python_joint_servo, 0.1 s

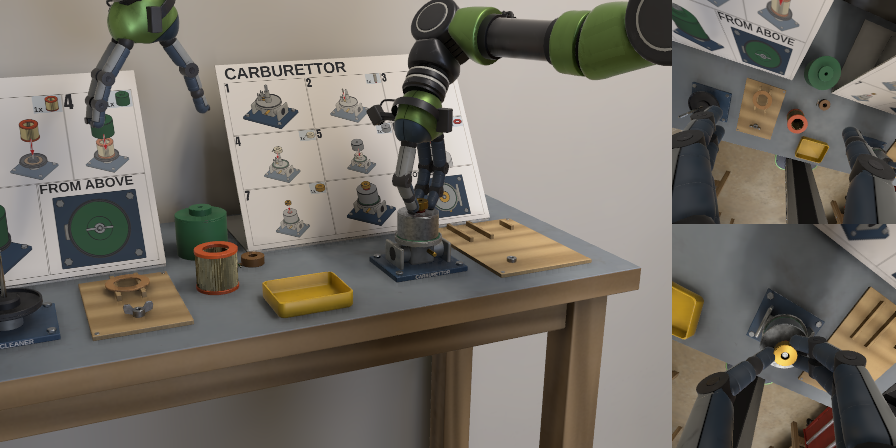R joints -7 17 73 39 -100 79, 541 -93 99, 0 0 -100, 38 -93 0, 15, tips 0 -17 144, 12 15 146, -12 15 146. L joints 6 43 54 40 -98 88, 716 221 239, 4 0 -100, 0 -100 0, 126, tips 0 75 145, 12 -74 147, -12 -74 147. Torso joints 826. Base. Camera -308 627 423, 79 -54 -31, -57 -82 -1
right.servo_j([-0.127, 0.295, 1.279, 0.681, -1.738, 1.372])
right.gripper.move(0.015)
right.move_thumb(0.000, -0.017, 0.144)
right.move_index(0.012, 0.015, 0.146)
right.move_middle(-0.012, 0.015, 0.146)
left.servo_j([0.112, 0.746, 0.950, 0.706, -1.706, 1.540])
left.gripper.move(0.126)
left.move_thumb(0.000, 0.075, 0.145)
left.move_index(0.012, -0.074, 0.147)
left.move_middle(-0.012, -0.074, 0.147)
torso.move(0.826)
base.move(0.000, 0.000, 0.000)

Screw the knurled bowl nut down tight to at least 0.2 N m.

right.servo_j([-0.123, 0.283, 1.299, 0.693, -1.706, 1.426])
right.gripper.move(0.000)
right.move_thumb(0.000, 0.012, 0.128)
right.move_index(0.012, -0.008, 0.135)
right.move_middle(-0.012, -0.008, 0.135)
left.servo_j([0.112, 0.746, 0.952, 0.706, -1.707, 1.540])
